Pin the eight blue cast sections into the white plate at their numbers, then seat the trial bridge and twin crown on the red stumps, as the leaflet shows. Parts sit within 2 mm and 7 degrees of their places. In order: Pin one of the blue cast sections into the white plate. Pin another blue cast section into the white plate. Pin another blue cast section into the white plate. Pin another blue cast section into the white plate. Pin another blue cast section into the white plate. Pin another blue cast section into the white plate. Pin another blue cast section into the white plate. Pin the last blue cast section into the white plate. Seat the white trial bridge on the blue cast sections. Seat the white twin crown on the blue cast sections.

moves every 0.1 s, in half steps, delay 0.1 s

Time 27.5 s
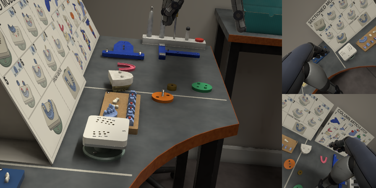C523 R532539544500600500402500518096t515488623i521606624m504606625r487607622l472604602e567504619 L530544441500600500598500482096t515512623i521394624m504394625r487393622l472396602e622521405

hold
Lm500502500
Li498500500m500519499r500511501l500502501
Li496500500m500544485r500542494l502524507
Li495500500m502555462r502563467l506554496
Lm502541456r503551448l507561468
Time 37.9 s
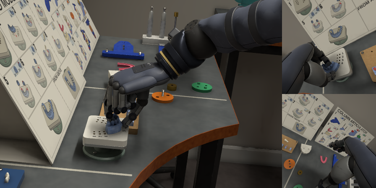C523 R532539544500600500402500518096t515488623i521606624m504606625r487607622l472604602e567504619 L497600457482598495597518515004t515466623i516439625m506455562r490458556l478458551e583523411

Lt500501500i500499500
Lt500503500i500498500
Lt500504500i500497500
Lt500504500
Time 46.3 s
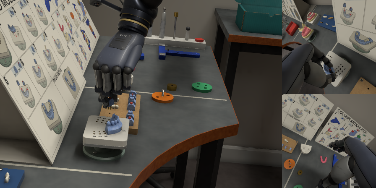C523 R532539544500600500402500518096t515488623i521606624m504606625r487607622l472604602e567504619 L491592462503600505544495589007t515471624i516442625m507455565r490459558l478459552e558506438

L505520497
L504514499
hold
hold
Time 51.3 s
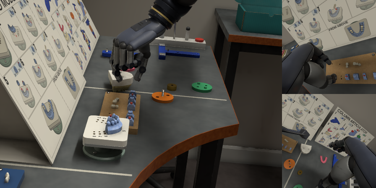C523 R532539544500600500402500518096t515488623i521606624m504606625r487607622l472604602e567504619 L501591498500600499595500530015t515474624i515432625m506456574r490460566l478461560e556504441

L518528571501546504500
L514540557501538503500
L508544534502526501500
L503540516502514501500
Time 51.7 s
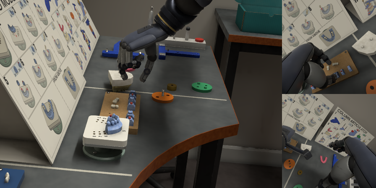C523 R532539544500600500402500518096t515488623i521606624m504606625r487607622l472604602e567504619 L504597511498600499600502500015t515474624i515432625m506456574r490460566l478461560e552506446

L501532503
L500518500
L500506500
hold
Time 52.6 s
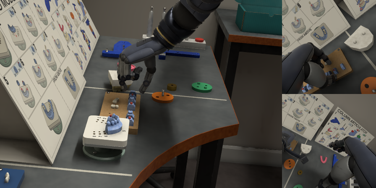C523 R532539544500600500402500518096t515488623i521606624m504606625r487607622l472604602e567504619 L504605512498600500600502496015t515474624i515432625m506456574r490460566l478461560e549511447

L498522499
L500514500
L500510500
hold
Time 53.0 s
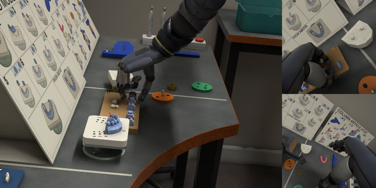C523 R532539544500600500402500518096t515488623i521606624m504606625r487607622l472604602e567504619 L504610512498600500600502496015t515474624i515432625m506456574r490460566l478461560e547514448

L500502500
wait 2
Lt500495500i500504500
L500500500
Lt500495500i500505500
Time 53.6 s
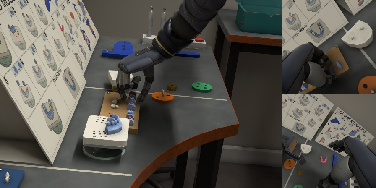C523 R532539544500600500402500518096t515488623i521606624m504606625r487607622l472604602e567504619 L504610512498600500600502496012t515472624i515433626m506456574r490460566l478461560e547514448

Lt500501500i500505500
Lt500501500i500505500
Li500505500
Li501506500
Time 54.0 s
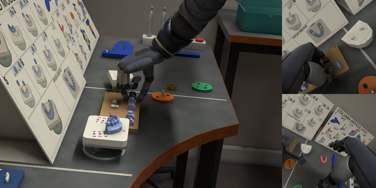C523 R532539544500600500402500518096t515488623i521606624m504606625r487607622l472604602e567504619 L504610512498600500600502496009t515472625i515439626m506456574r490460566l478461560e547514448

Li501507500
Lt501496499i501504498
Lt501491498i501508497m500500498r500500498l501499498
Lm500500497r500500497l501499497
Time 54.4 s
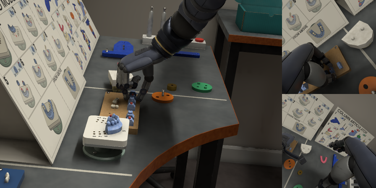C523 R532539544500600500402500518096t515488623i521606624m504606625r487607622l472604602e567504619 L504610512498600500600502496008t515471624i516441626m506456574r490460566l478461560e547514448

Li501508497m500500497
Lm500500497r500500497l501500497
Lm500500497r500500497
Li501508498m500500497l500500498
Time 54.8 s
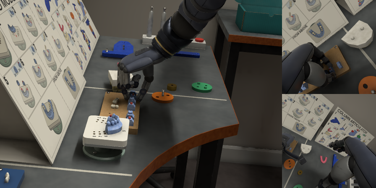C523 R532539544500600500402500518096t515488623i521606624m504606625r487607622l472604602e567504619 L504610512498600500600502496006t515470624i516441625m506456570r490460562l479461556e547514448

Lm500500497r500500497l500500498
hold
L502500501m500500497r500499498l500499498
L502496501
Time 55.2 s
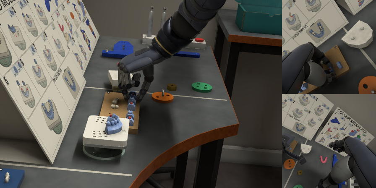C523 R532539544500600500402500518096t515488623i521606624m504606625r487607622l472604602e567504619 L504610512498600500600502496007t515470624i516441626m506456567r490460559l479460554e547514448

L502488501
L502476501m500500499r500499499l500499499
L500464500
L500460500t500495499i501505498
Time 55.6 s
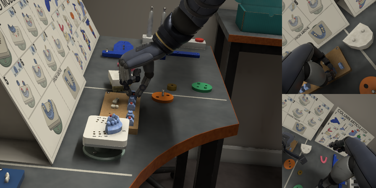C523 R532539544500600500402500518096t515488623i521606624m504606625r487607622l472604602e567504619 L504606512498600500600502496000t516465623i517447624m506456565r490458558l478459552e548512448

L500460500
L500466500i500501500
L500480500t499500501i499498502m500501510r500502508l501502508
Lt499499501
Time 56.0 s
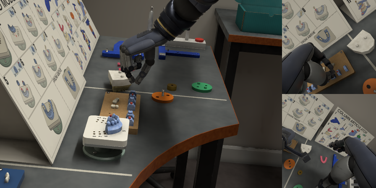C523 R532539544500600500402500518096t515488623i521606624m504606625r487607622l472604602e567504619 L504599512498600500600502496000t515462623i517449624m506456565r490458558l478459552e551507446

Lt500499501i500500501
Lt500501501i500500501
L500506500t500511500i498486500
L500516500t500512500i498485500
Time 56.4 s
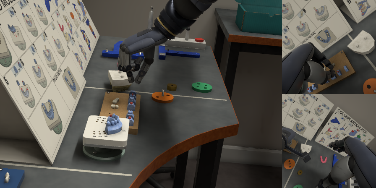C523 R532539544500600500402500518096t515488623i521606624m504606625r487607622l472604602e567504619 L504599512498600500600502496000t515463624i516447626m506457575r490460566l479461560e551507446

L500522500i499488499
L500520500
L500514500
Li500499500
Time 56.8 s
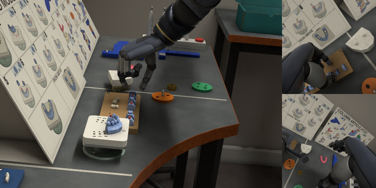C523 R532539544500600500402500518096t515488623i521606624m504606625r487607622l472604602e567504619 L504603512498600500600502496014t515474624i515433625m507457575r490460566l479461560e550509447

hold
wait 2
L500498500
hold
hold
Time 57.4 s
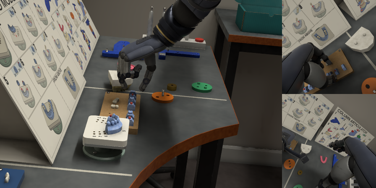C523 R532539544500600500402500518096t515488623i521606624m504606625r487607622l472604602e567504619 L504603512498600500600502496015t515474624i515433625m507457575r490460566l479461560e549510447

hold
L501514503500502500500
L501530503500506500500
L500532500
L501524498
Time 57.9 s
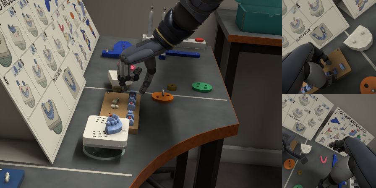C523 R532539544500600500402500518096t515488623i521606624m504606625r487607622l472604602e567504619 L504606513498600500600502494015t515474624i515433625m507457575r490460566l479461560e548511448

L500516500
L500510500
hold
hold
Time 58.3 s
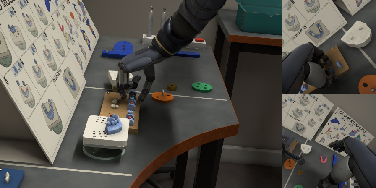C523 R532539544500600500402500518096t515488623i521606624m504606625r487607622l472604602e567504619 L504610513498600500600502493015t515474624i515433625m507457575r490460566l479461560e547514448

hold
Lt500495500i500504500
hold
Li500504500
Lt500496500i500505500
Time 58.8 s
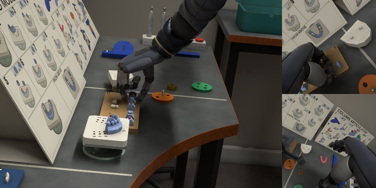C523 R532539544500600500402500518096t515488623i521606624m504606625r487607622l472604602e567504619 L504610513498600500600502493009t515470624i515436625m507457575r490460566l479461560e547514448

hold
Lt500496500i500505500
Lt500497499i500503499m500500499l500500499
Lt501493498i501507498m500500497r500499498l500500497
Lr500500497
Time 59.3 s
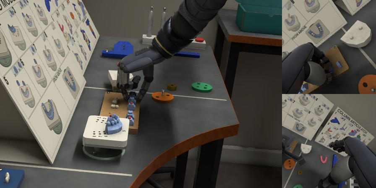C523 R532539544500600500402500518096t515488623i521606624m504606625r487607622l472604602e567504619 L504610513498600500600502493006t515469625i515439626m507457575r490460566l479461560e547514448

Lt500492498i501508498m500500497r500500497l501500497
Lm500500497r500500497l501500498
Lm500500497r500500497l500500498
Lm500500497r500500497l500500498
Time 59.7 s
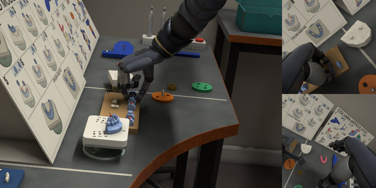C523 R532539544500600500402500518096t515488623i521606624m504606625r487607622l472604602e567504619 L504610513498600500600502493005t515468624i515439626m507456571r490460562l479461556e547514448

hold
L500498500t501492498m500500497r500499498l500499498
L502492501
L502482501
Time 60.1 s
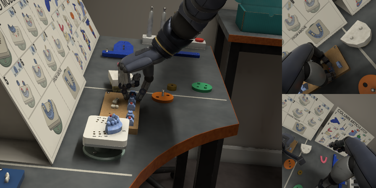C523 R532539544500600500402500518096t515488623i521606624m504606625r487607622l472604602e567504619 L504610513498600500600502494005t515468624i515439626m507456568r490460559l479460554e547514448

L502470501m500499498r499499499l500499499
L500460500
L500458500
L500462500
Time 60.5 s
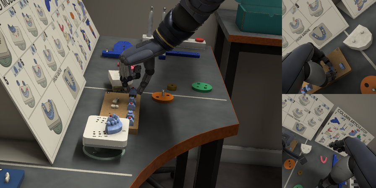C523 R532539544500600500402500518096t515488623i521606624m504606625r487607622l472604602e567504619 L504604512498600500600502494006t515468624i515439626m507455565r490458558l478459552e549510447

L500474500
L500488500
hold
hold
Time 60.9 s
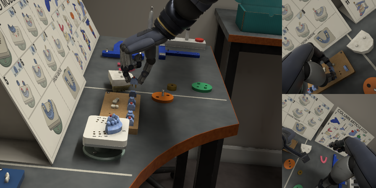C523 R532539544500600500402500518096t515488623i521606624m504606625r487607622l472604602e567504619 L504598512498600500600502494006t515468624i515439626m507455565r490458558l478459552e552507446

L498474493499510502500
L495450477499522502500
L488454446500532500500
L483476419502540501500
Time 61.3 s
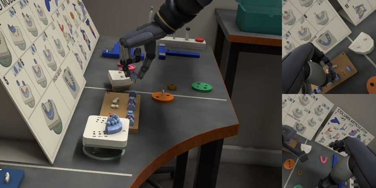C523 R532539544500600500402500518096t515488623i521606624m504606625r487607622l472604602e567504619 L504593511497600500599503486006t515468624i515439626m507455565r490458558l478459552e556505442

L480492416502544501500
L481500425499544502500e552508447
L481500433499540502500
L485498441499538502500
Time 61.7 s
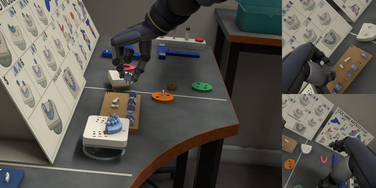C523 R532539543500600500402500518096t515488623i521606624m504606625r487607622l472604602e567504619 L500590494497600502590504457006t515468624i515439626m507455565r490458558l478459552e569507427

L486498445499536502500e526544458
L484500443501536503500e523568453
L482502436501540503500e521584452
L483502428500546500500e513578464
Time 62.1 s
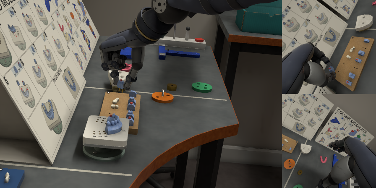C523 R532539544500600500402500518096t515488623i521606624m504606625r487607622l472604602e567504619 L497590482496600503576505435006t515468624i515439626m507455565r490458558l478459552e575516418

L481500419500550500500e501552484
L479500414501552503500e490534497
L477500411503548503500
L480502416502542501500
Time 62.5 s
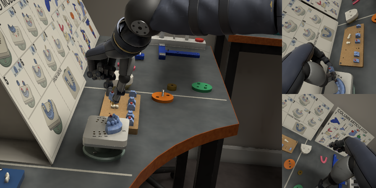C523 R532539544500600500402500518096t515488623i521606624m504606625r487607622l472604602e567504619 L493590465497600506549506413006t515468624i515439626m507455565r490458558l478459552e576528413

L487512435500532500500
L495520461500520500500
L503524484
L506522495
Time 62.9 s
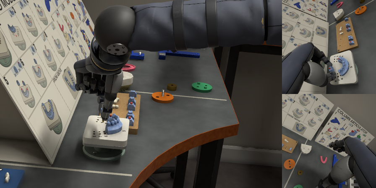C523 R532539544500600500402500518096t515488623i521606624m504606625r487607622l472604602e567504619 L490593451498600508528508404006t515468624i515439626m507455565r490458558l478459552e570531415

L506518500
L504512501499500502500
hold
hold
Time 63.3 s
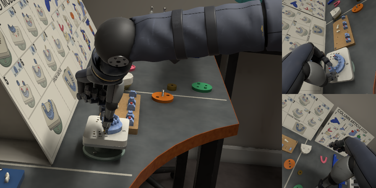C523 R532539544500600500402500518096t515488623i521606624m504606625r487607622l472604602e567504619 L491596450498600508527508404006t515468624i515439626m507455565r490458558l478459552e571532415

hold
hold
L500502500500502500500
L500504500501502498500
L502504501
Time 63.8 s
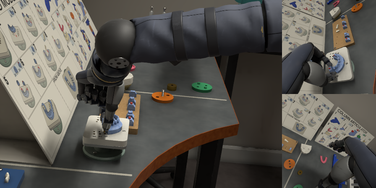C523 R532539544500600500402500518096t515488623i521606624m504606625r487607622l472604602e567504619 L491597450498600508526508404006t515468624i515439626m507455565r490458558l478459552e571533415

L502504501
L500506500
L500508500
L500508500e497494503
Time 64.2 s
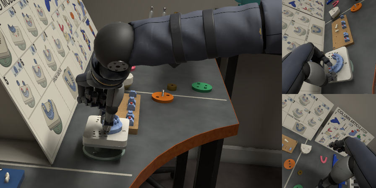C523 R532539544500600500402500518096t515488623i521606624m504606625r487607622l472604602e567504619 L491598451498600508526508404006t515468624i515439626m507455565r490458558l478459552e570533415

L500508500e499490504
L500506500
L500506500
hold
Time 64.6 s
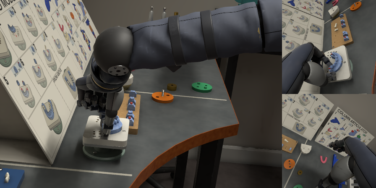C523 R532539544500600500402500518096t515488623i521606624m504606625r487607622l472604602e567504619 L491600450498600508526508404006t515468624i515439626m507455565r490458558l478459552e569532416

hold
Lt501495499i501506498
Lt500498500i500502500
Lt500501500i500499500
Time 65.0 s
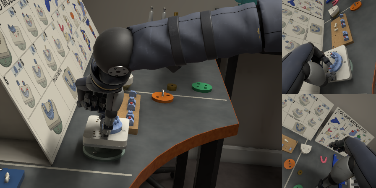C523 R532539544500600500402500518096t515488623i521606624m504606625r487607622l472604602e567504619 L491600451498600508526508404006t515468624i515439626m507455565r490458558l478459552e569532416

Lt500502500i500498500
Lt500504500i500497500
Lt500505500i499496500
Lt500507500i500495500m500500502r500500502l500502502
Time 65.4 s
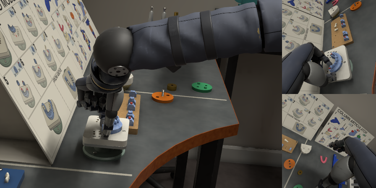C523 R532539544500600500402500518096t515488623i521606624m504606625r487607622l472604602e567504619 L491600451498600508526508404009t515470624i515437626m507455565r490458558l478459552e569532416

Lt500507500m500501507l501502503
Lr500501506l501502503
Lt500504500m499499504l501500505
Lm499500502r500501505l500500504
